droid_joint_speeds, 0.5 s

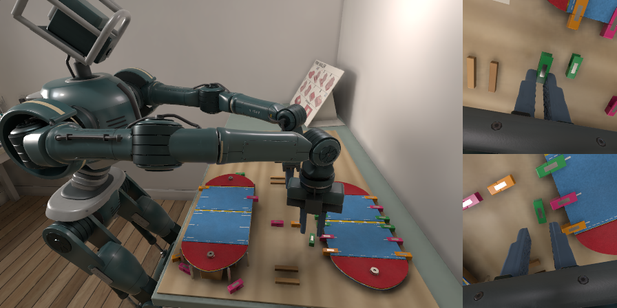R joints 97 15 -117 38 -67 80 121, 640 -211 59, 0 -1 -100, 98 -20 0, 25. L joints 87 -10 -89 28 -93 88 -141, 601 -13 52, 0 0 -100, 1 -100 0, 11. Torso joints 330. Base. Camera 547 -679 494, -15 88 -45, 99 14 -7

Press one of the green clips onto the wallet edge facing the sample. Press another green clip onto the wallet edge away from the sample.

[-0.15, -0.04, -0.01, -0.09, -0.02, -0.11, -0.03, 0.78, 0.15, -0.02, 0.05, -0.03, 0.05, 0.14, -0.02, 1.00, 0.000, 0.000, 0.000, 0.000]
